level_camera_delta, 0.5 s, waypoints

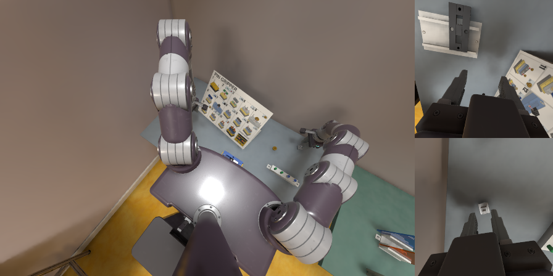R 593 859 311, 0 100 0, -18 0 -98, 30. L -92 774 472, 0 100 1, 58 -1 81, 65. Base. Camera 923, 0 92 38, 100 0 0

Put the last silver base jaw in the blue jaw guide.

R501534499500497500500 L500500500499500500500 B500500500
